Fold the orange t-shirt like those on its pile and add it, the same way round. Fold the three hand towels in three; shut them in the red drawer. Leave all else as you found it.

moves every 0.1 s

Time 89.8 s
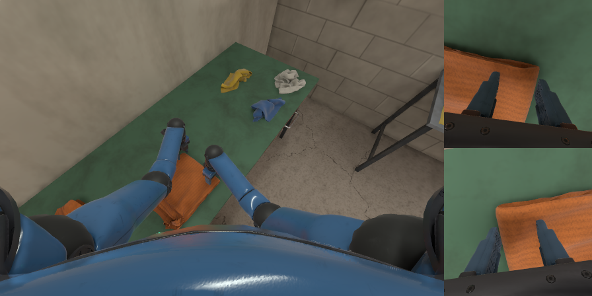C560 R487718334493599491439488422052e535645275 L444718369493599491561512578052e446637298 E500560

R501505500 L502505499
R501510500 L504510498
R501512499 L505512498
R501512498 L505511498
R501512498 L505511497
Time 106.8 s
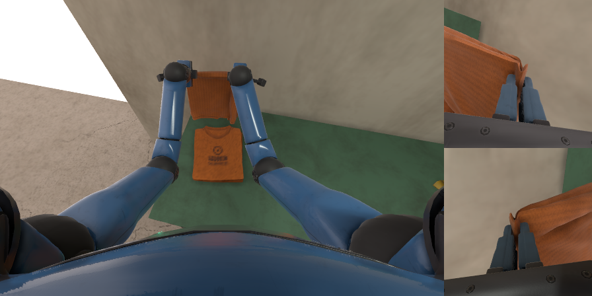C560 R518632423505561579496580439009e536628306 L465632427505561579503420560010e452629308 E500560

R501501516499495500500 L501501507499495500500
R500500512500496500500 L500501505499496500500
R500499508500497500500 L500500503
R500500504 L500500501500499500500
R500499501
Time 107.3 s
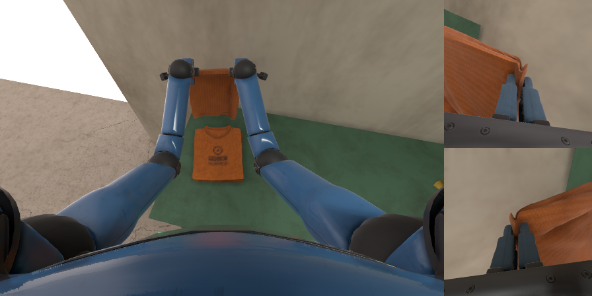C560 R518633430500561579500579439009e537624311 L465633430500562579500421562010e454627310 E500560

R500499500 L500499500
hold
hold
hold
hold
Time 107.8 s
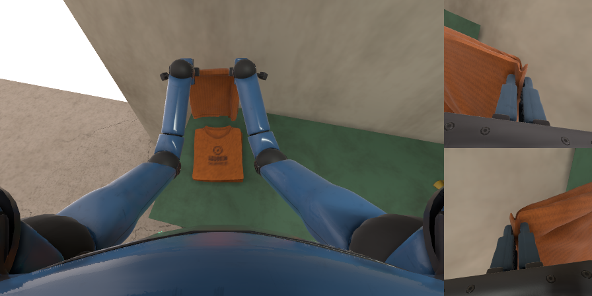C560 R518633430500561579500579439009e537624311 L465633430500562579500421562010e454627310 E500560

R500499499
hold
hold
hold
hold
hold
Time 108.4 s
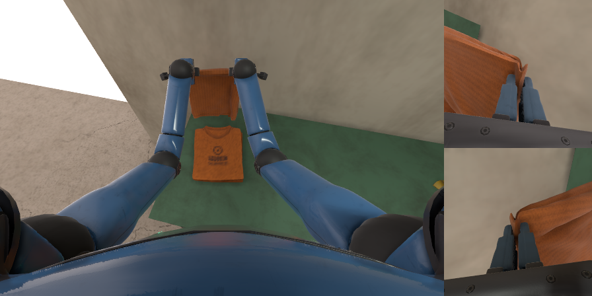C560 R518633430500561579500579439009e537624311 L465633430500562579500421562010e454627310 E500560

hold
hold
hold
R500500499 L500501499
R502505499 L501506498
R503510498 L502512498
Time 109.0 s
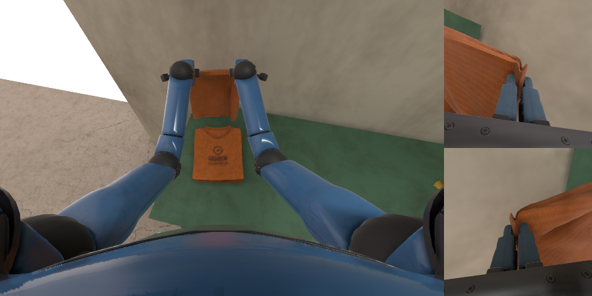C560 R519635430500562579500579438009e537625310 L466635430500562579500421562010e454627310 E500560

R504511498 L502515498
R504511498 L502515497
R504511497 L503513497
R504510495 L502512496
R503508492 L501510492
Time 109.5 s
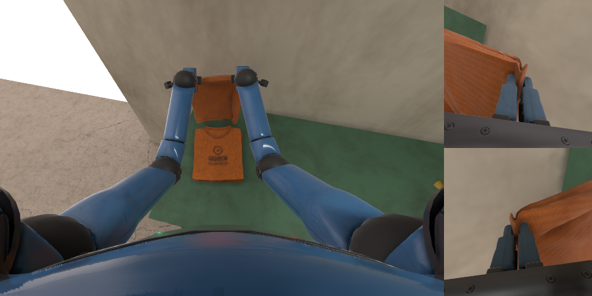C560 R521641428500561579500579439009e538627308 L467643428500562579500421562010e454630307 E500560

R502508488 L501509488
R501508485 L501509484
R501509482 L500509481
R500509481 L500509481
R500510482 L500509482
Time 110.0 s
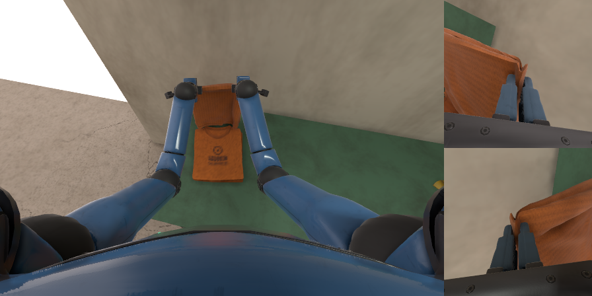C560 R521646419500561579500579439009e539634300 L467648419500561579500421561010e454636299 E500560

R500511482 L500510483
R501512481 L500512483
R501512481 L500512482
R500512482 L500512481
R500513481 L500513481
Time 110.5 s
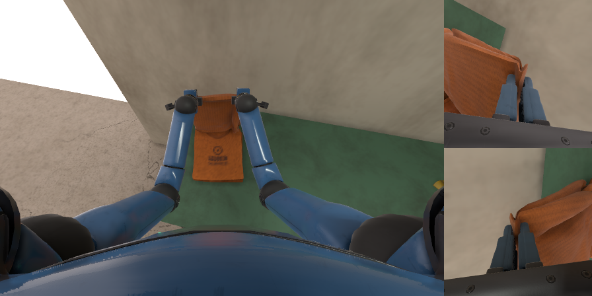C560 R521653409500561579500579439009e541640290 L467655409500561579500421561010e452641289 E500560

R500515481501500500500 L499515481
R500516481 L499516481501500500500
R500517481 L499517481
R500518481501500500500 L499517482501499500500
R500519481 L499518482501499500500
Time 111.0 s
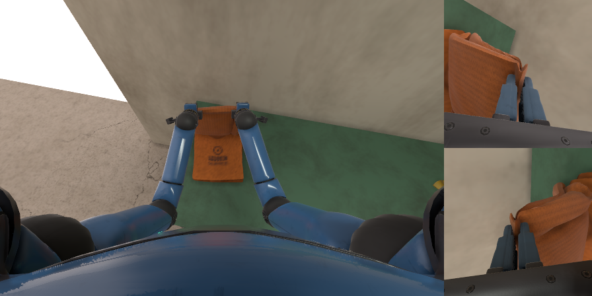C560 R521661400500560580500580440009e543645279 L467663400500560580500420560010e451646277 E500560

R500520481501500500500 L500520481501500500500
R499520480501500500500 L500521480
R499521480 L499521480501500500500
R500520482501500500500 L499520482
R500513489 L499513489
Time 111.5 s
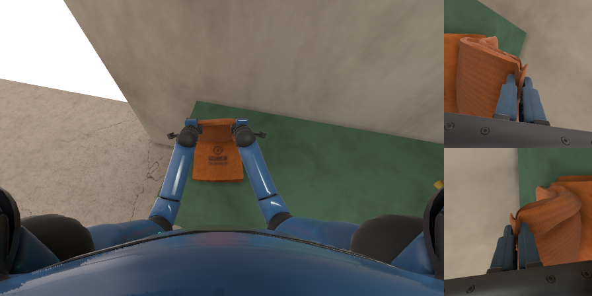C560 R520673389500559581500581441009e546649267 L467675389500559581500419559010e448649265 E500560

R500504496
hold
hold
hold
hold
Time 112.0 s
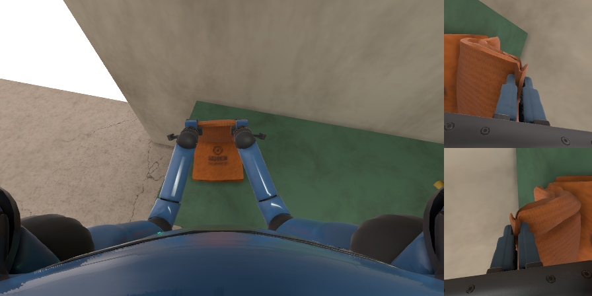C560 R520674389500559581500581441009e546649266 L467676389500559581500419559010e448649264 E500560

hold
L500499499
hold
hold
hold
hold
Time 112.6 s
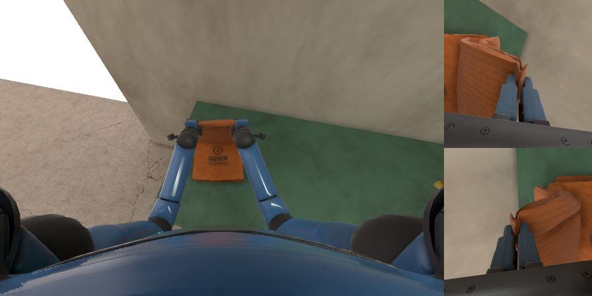C560 R520674389500559581500581441009e546649266 L467675389500559581500419559010e448649264 E500560

hold
R500508491501500499500 L499507491501500500500
R500516484 L499515484
R500519480501500500500 L499518480502500500500
R500517480502500500500 L500517480
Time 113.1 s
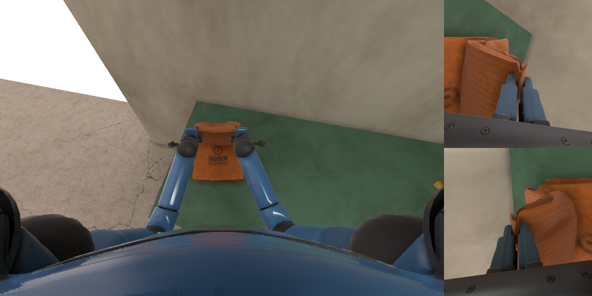C560 R520679383500558581500581442009e548650260 L466681384500558582500418558010e447650258 E500560

R500518480 L500518481502499499500
R499519481501500500500 L499518482
R499519482501500500500 L499518482501500500500
R500518482502500500500 L499518481
R500518481 L499518481501500500500
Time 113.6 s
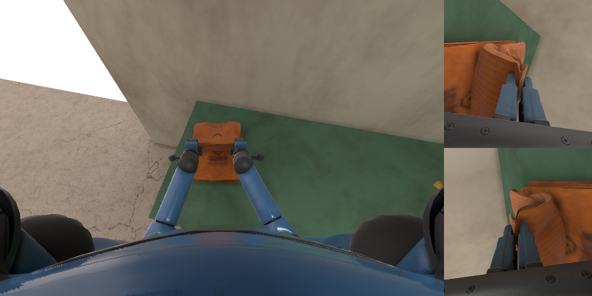C560 R520691372500555583500583445009e552651251 L466692372500556583500417556010e444651248 E500560

R500519480501500500500 L500518481502500500500
R500518481501500500500 L500518481
R500518481 L499518481501500500500
R500519481501500500500 L499518481501500500500
R499517483502500500500 L500517482501500500500
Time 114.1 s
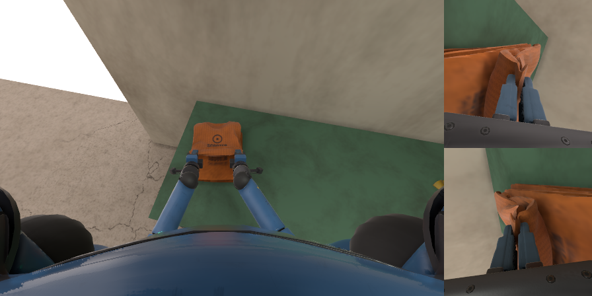C560 R519701362500553584500584447009e555650244 L466702362500554584500416554010e441650240 E500560

R500511489 L500510489
hold
hold
hold
hold
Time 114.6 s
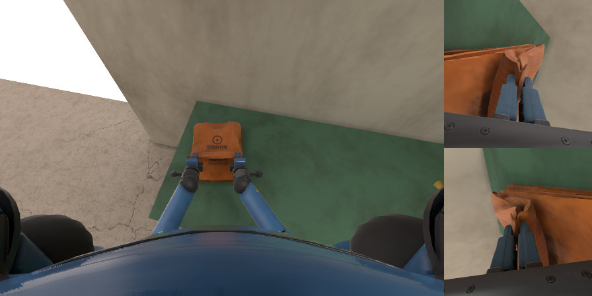C560 R519703360500553585500585447009e556650242 L466703360500553585500415553010e441650238 E500560

hold
hold
hold
R501505495499500500500 L500505495499499500500
R501510490497500500500 L500510490498499500500
R500512487496500499500 L500511487497500499500
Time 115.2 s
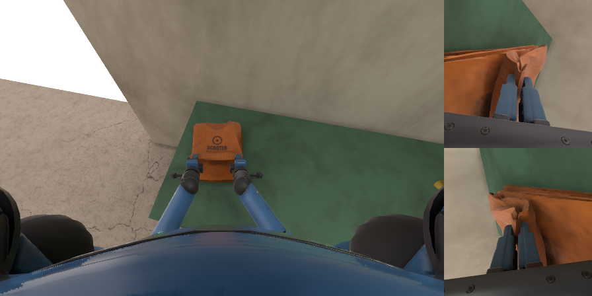C560 R520705358500555584500584445009e557650241 L466706358499555584500416555010e440650237 E500560

R500511488496500499500 L499511487496500499500
R500510489497500500500 L499510488496500500500
R500510489497500500500 L500509489496500500500
R501510490496500500500 L500509490497500500500
R501509491496500500500 L500508491497500500500
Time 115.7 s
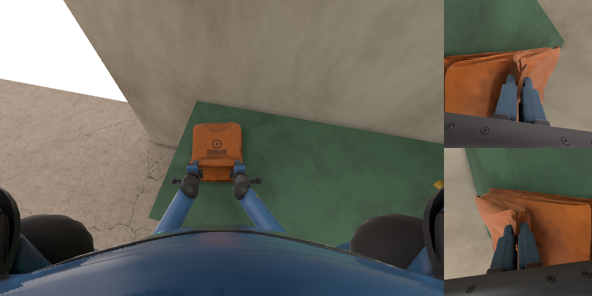C560 R519711352500560580500580440009e558650240 L466711352500560580500420560010e439649234 E500560

R500508491496500500500 L500507491495500500500
R500507491495500500500 L500507492494500500500
R500506492494500500500 L500506492494500500500
R500506493494500500500 L500505493495499500500
R500505494495500500500 L500505493495499500500
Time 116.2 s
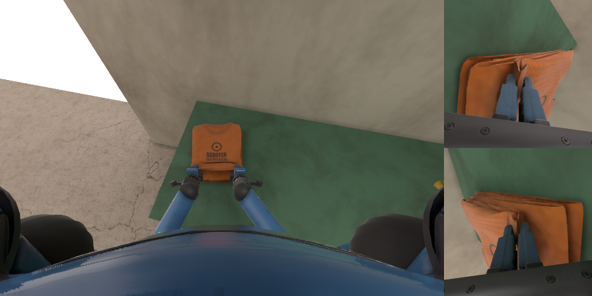C560 R519715348500567574500574433009e558650239 L466715348500567574500426567010e439649234 E500560

R500504494495500500500 L500505494495500500500
R500503496 L500503496496500500500
hold
hold
hold
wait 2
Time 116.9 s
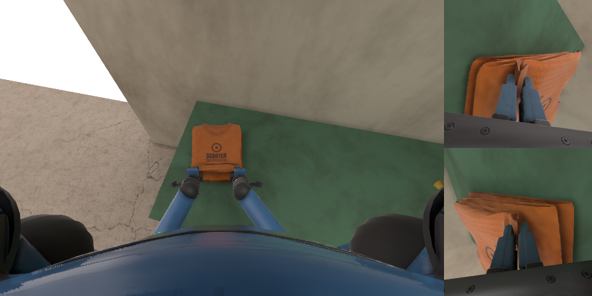C560 R519716346500570571500571430010e558650239 L466716346500570571500429570011e439649234 E500560

R501499499493500499500 L499499500493500500500
R502499499486500499500 L499499499487500500500
R501499499484500500500 L500499499484500500500
R500499499484500500500 L500499500484500500500
R500499499484500499500 L500499499484499500500
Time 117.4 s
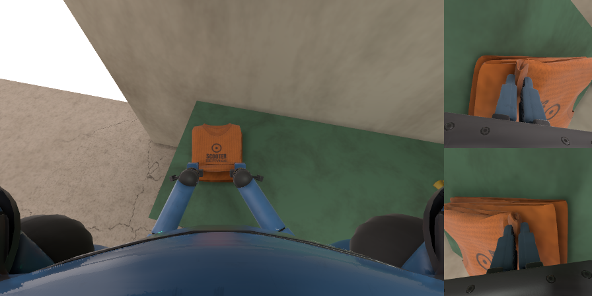C560 R520715346500583555500555417009e555650243 L466715346500583555500445583011e441650239 E500560

R501498499484500500500 L500498499484499500500
R501498499484500500500 L500498499484500500500
R500499499484500500500 L500499499484500500500
R500499500484500499500 L500499499484500500500
R501499500485500499510 L500499500484500500510
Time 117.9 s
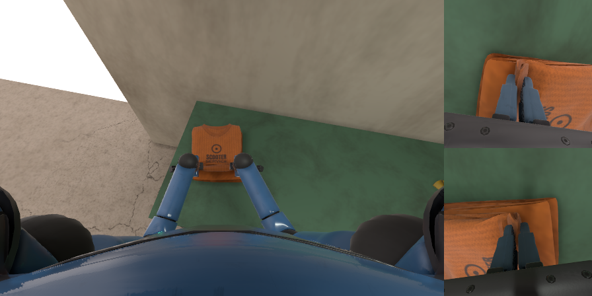C560 R520714346500596526501526404009e550650255 L466714346500596526500474596010e445651252 E500560

R501499500489500500507 L500499500488500500506
R500498500493500500523 L500499499493500500522
R500498499495501500500 L499499498495500500500
R500498499496500500529 L500497500496500500528
R500498500497500500500 L500497500497500500500
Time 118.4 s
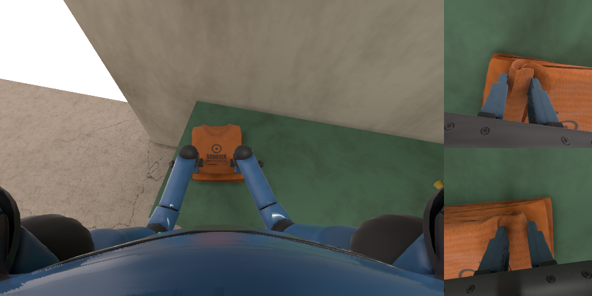C560 R520714346500599515501515401036e548650262 L466713346500599515500485599038e447650260 E500560

R500498501497500500535 L500498501497500500533
R500498501496500500500 L500499501496500500500
R500499500496500499522 L500499500496500500520
R500499500497500500500 L500499500497500500500
R500499500497500500500 L500499500497500500500
